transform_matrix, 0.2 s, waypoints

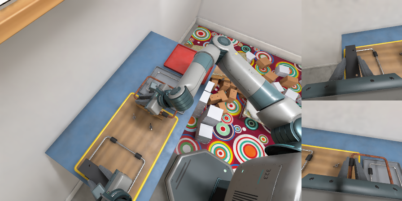R 642 -100 95, 68 4 -74, 5 -100 -1, 20. L 585 256 120, 68 3 -74, 4 -100 0, 47. Camera 442 141 735, 22 -38 -90, -84 -55 3
right matrix: 0.736 0.048 0.675 0.642 0.028 -0.999 0.040 -0.100 0.676 -0.011 -0.736 0.095; gripper: 0.020
left matrix: 0.736 0.041 0.676 0.585 0.031 -0.999 0.027 0.256 0.676 0.001 -0.737 0.120; gripper: 0.047

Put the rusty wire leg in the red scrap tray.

right matrix: 0.741 0.039 0.670 0.637 0.018 -0.999 0.038 -0.181 0.671 -0.016 -0.741 0.095; gripper: 0.000
left matrix: 0.736 0.042 0.676 0.585 0.031 -0.999 0.028 0.257 0.676 0.001 -0.737 0.121; gripper: 0.036
